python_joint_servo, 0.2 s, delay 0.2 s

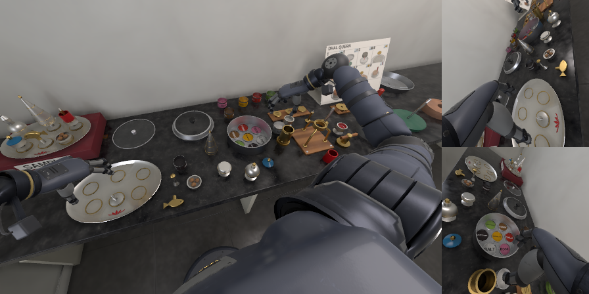R joints -15 67 34 87 97 -83 -53, 413 -552 162, 0 1 -100, 77 64 1, 64, tips 15 7 124, 24 86 125, 6 87 125, -10 40 66, -21 39 59. L joints 33 37 -24 121 62 -86 -22, 484 148 173, 21 4 -98, -39 92 -4, 92, tips 15 7 124, 23 -100 125, 6 -100 125, -10 -40 66, -22 -39 60. Torso joints 801. Base. Head -34 52. Camera 112 -42 605, 51 -35 -79, -56 -83 0
right.servo_j([-0.258, 1.171, 0.588, 1.524, 1.687, -1.449, -0.928])
right.gripper.move(0.064)
right.move_thumb(0.015, 0.007, 0.124)
right.move_index(0.024, 0.086, 0.125)
right.move_middle(0.006, 0.087, 0.125)
right.move_ring(-0.010, 0.040, 0.066)
right.move_little(-0.021, 0.039, 0.059)
left.servo_j([0.577, 0.652, -0.422, 2.118, 1.080, -1.495, -0.389])
left.gripper.move(0.092)
left.move_thumb(0.015, 0.007, 0.124)
left.move_index(0.023, -0.100, 0.125)
left.move_middle(0.006, -0.100, 0.125)
left.move_ring(-0.010, -0.040, 0.066)
left.move_little(-0.022, -0.039, 0.060)
torso.move(0.801)
base.move(0.000, 0.000, 0.000)
head.move(-0.595, 0.906)

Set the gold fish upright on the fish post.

right.servo_j([-0.328, 1.125, 0.781, 1.406, 1.551, -1.451, -0.844])
right.move_index(0.024, 0.087, 0.125)
right.move_little(-0.022, 0.040, 0.059)
left.servo_j([0.587, 0.575, -0.541, 2.169, 1.123, -1.471, -0.537])
left.move_index(0.023, -0.101, 0.125)
left.move_middle(0.006, -0.101, 0.125)
left.move_ring(-0.010, -0.041, 0.066)
